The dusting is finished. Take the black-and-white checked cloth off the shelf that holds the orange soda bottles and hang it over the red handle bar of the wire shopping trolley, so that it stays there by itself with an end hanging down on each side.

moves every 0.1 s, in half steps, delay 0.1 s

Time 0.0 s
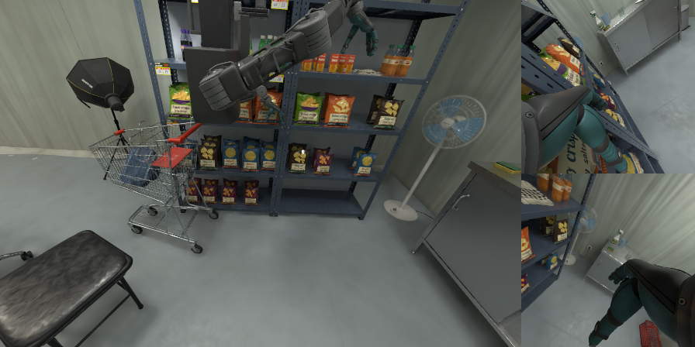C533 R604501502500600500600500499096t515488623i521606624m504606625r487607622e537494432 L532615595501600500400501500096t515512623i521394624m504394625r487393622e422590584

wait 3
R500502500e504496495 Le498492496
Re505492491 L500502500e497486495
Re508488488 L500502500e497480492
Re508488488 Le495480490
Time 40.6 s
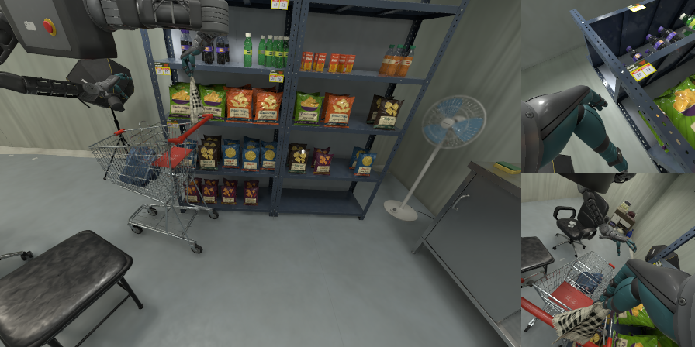C533 R404539553501600500401501512000t512541625i522547624m504551627r488547622e458484470 L296570585529550582483587453096t515512623i521394624m504394625r487393622e227539466

R478438505
R485452503
R489464501
R493482502
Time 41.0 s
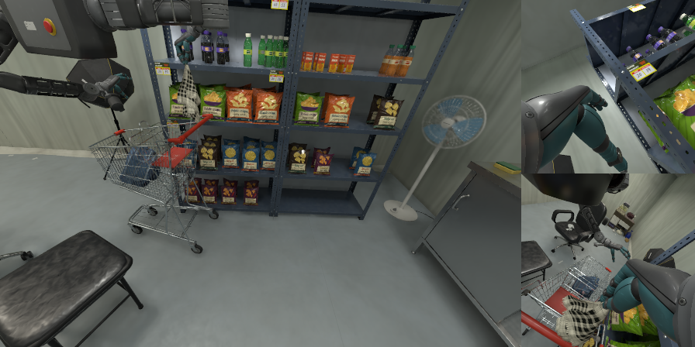C533 R399526554500600500401500512000t512541625i522547624m504551627r488547622e458480473 L296570585529550582483587453096t515512623i521394624m504394625r487393622e227539465

hold
hold
hold
hold
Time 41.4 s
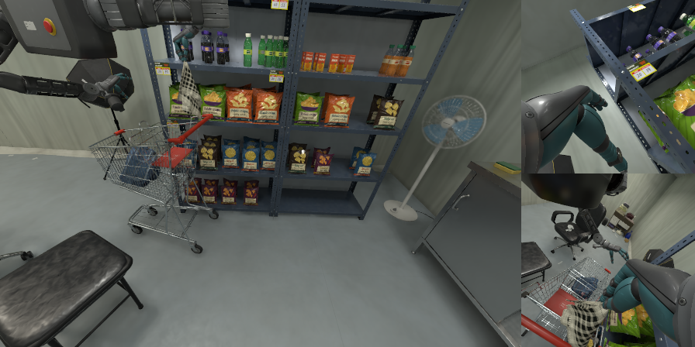C533 R399523554500600500401500512000t512541625i522547624m504551627r488547622e458480473 L296570585529550582483587453096t515512623i521394624m504394625r487393622e227539465

hold
hold
hold
hold
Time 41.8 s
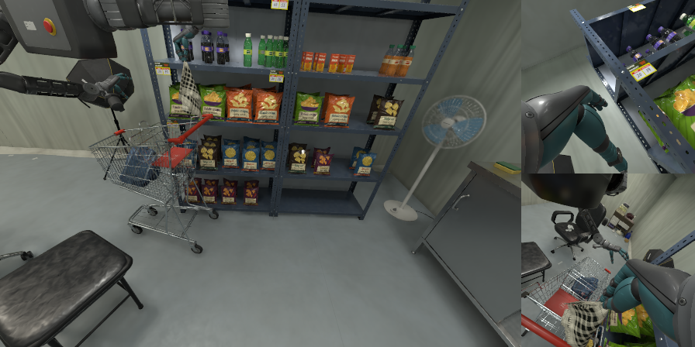C533 R399523554500600500401500512000t512541625i522547624m504551627r488547622e458480473 L296570585529550582483587453096t515512623i521394624m504394625r487393622e227539466

hold
hold
hold
hold
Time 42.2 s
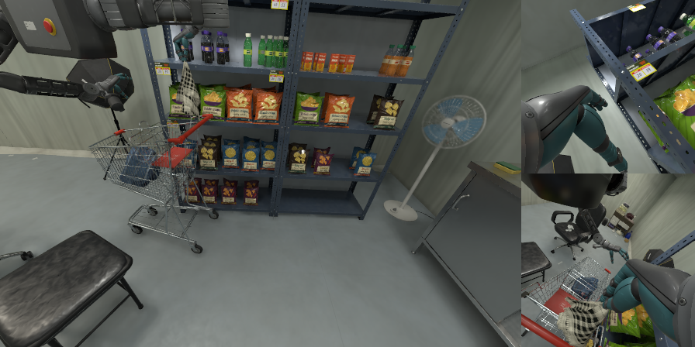C533 R399523554500600500401500512000t512541625i522547624m504551627r488547622e458480473 L296570585529550582483587453096t515512623i521394624m504394625r487393622e227539466

hold
hold
hold
hold
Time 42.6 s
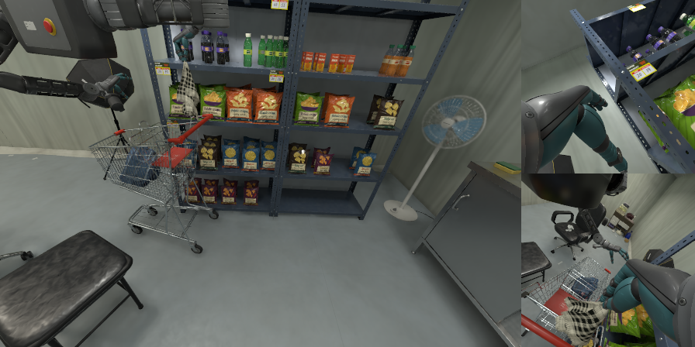C533 R399523554500600500401500512000t512541625i522547624m504551627r488547622e458480473 L296570585529550582483587453096t515512623i521394624m504394625r487393622e227539466

hold
hold
hold
hold
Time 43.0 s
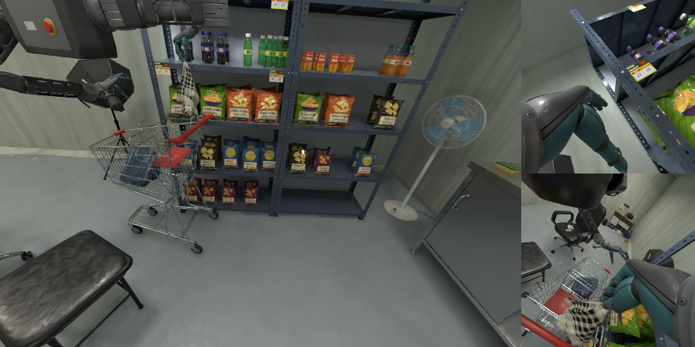C533 R399523554500600500401500512000t512541625i522547624m504551627r488547622e458480473 L296570585529550582483587453096t515512623i521394624m504394625r487393622e227539466

hold
hold
hold
hold
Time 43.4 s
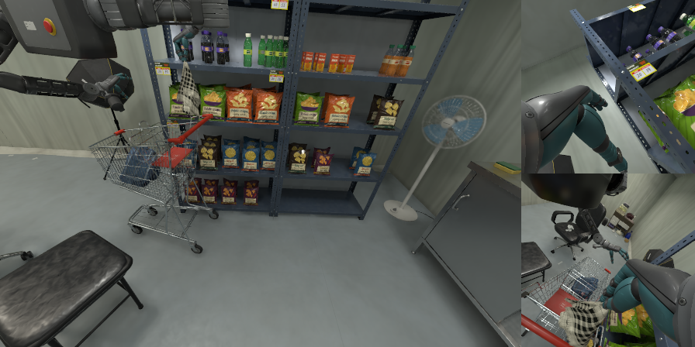C533 R399523554500600500401500512000t512541625i522547624m504551627r488547622e458480473 L296570585529550582483587453096t515512623i521394624m504394625r487393622e227539466

hold
hold
hold
hold
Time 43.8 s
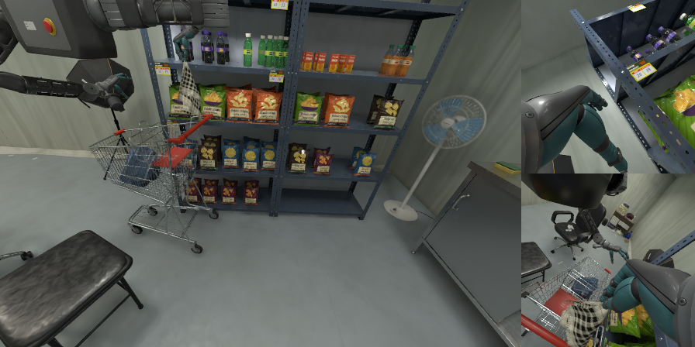C533 R399523554500600500401500512000t512541625i522547624m504551627r488547622e458480473 L296570585529550582483587453096t515512623i521394624m504394625r487393622e227539466

R497516500
R494536500
R483556501
R475566505
R464570506
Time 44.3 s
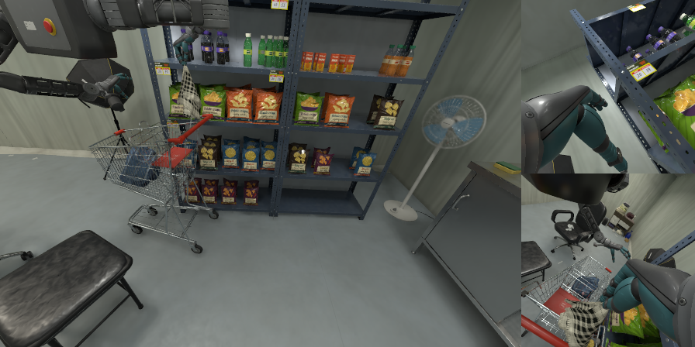C533 R397530555500600500401500512000t512541625i522547624m504551627r488547622e458481474 L296570585529550582483587453096t515512623i521394624m504394625r487393622e227539466

R458570506
R464574506
R476578503e499514523
R494580500e498514514
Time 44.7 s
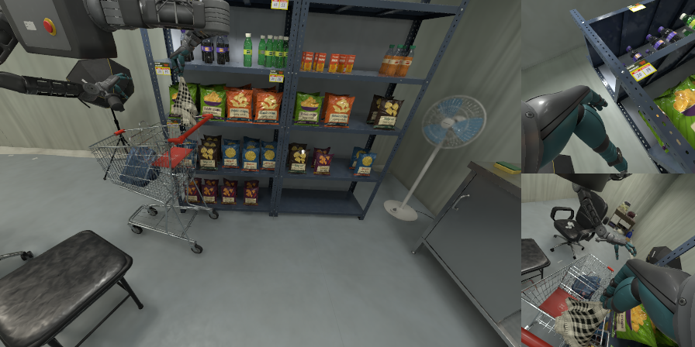C533 R390544556500600500401500512000t512541625i522547624m504551627r488547622e458484480 L296570585529550582483587453096t515512623i521394624m504394625r487393622e227539465

R511580499e500516503
R527580496e500518497
R535576493
R543574492
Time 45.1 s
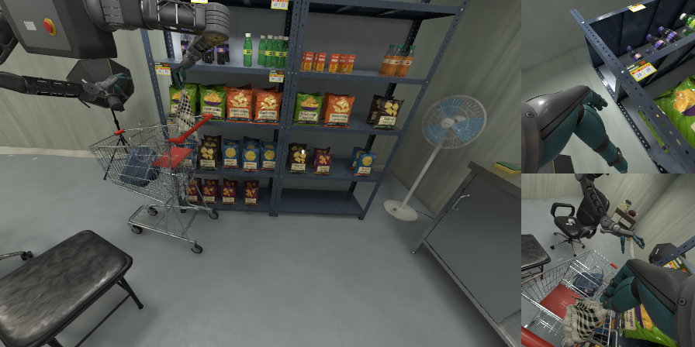C533 R391560556500600500401500512000t512541625i522547624m504551627r488547622e457488482 L296570585529550582483587453096t515512623i521394624m504394625r487393622e227539465

R546570492
R555560491
R564550489
R573540489
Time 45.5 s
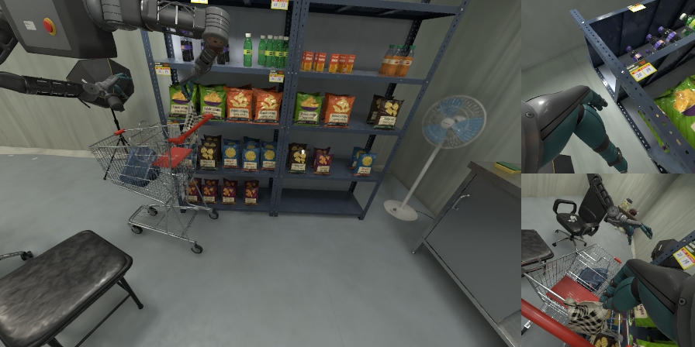C533 R400574554500600500401500512000t512541625i522547624m504551627r488547622e457491480 L296570585529550582483587453096t515512623i521394624m504394625r487393622e227539466

R577534487
R579528488
R580526487
R577530487
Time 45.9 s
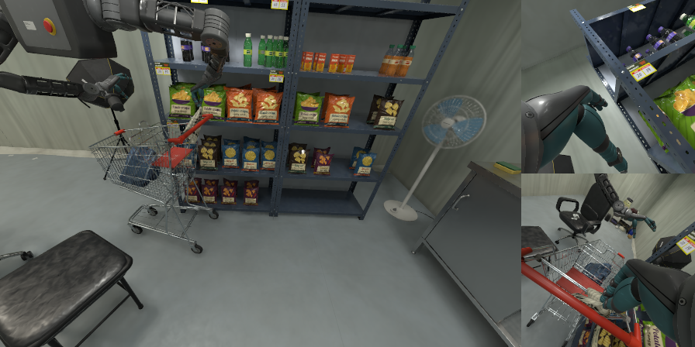C533 R415582551500600500401500512000t512541625i522547624m504551627r488547622e457493475 L296570585529550582483587453096t515512623i521394624m504394625r487393622e227539466

R573540489e500502503
R563552491
R556560493
R545570491
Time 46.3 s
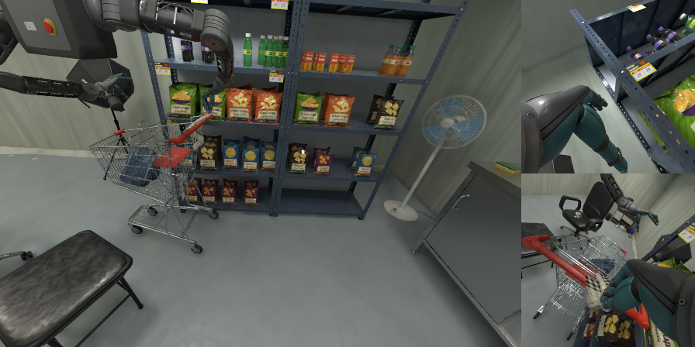C533 R430589549500600500401500512000t512541625i522547624m504551627r488547622e457494475 L296570585529550582483587453096t515512623i521394624m504394625r487393622e227539465

R536576494
R524580497
R513580498
R500574500
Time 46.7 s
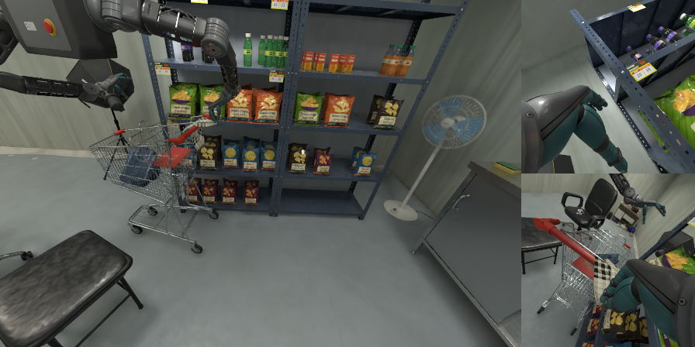C533 R438604548500600500401500512000t512541625i522547624m504551627r488547622e456500481 L296570585529550582483587453096t515512623i521394624m504394625r487393622e227539465

R494566500e487532531
R492552501e488524526
R494538500
R497520500
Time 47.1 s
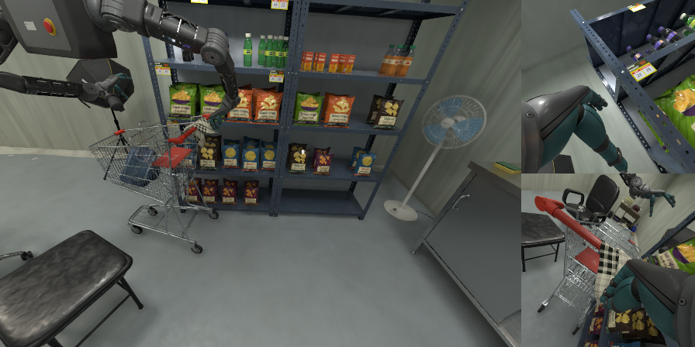C533 R437618548500600500401500512000t512541625i522547624m504551627r488547622e453507487 L296570585529550582483587453096t515512623i521394624m504394625r487393622e227539465

hold
hold
hold
hold
